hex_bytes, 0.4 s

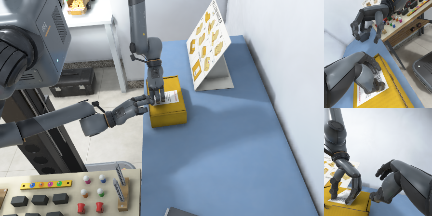R -127 774 755, 69 50 52, 64 -76 -11, 49, tips 17 14 123, 27 80 125, 6 80 124, -13 41 67. L -99 844 872, 0 100 1, -11 -1 99, 34, tips 17 -20 123, 26 -72 124, 6 -71 124, -15 -72 121. Base. Camera 932, -6 72 69, 100 8 0

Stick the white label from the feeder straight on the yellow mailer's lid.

8008008008008008007C48008008008008008008008008008008008007F29405DD7FE7F77AB60D8008B57FF80F75080080073B8077F87607FD800800800
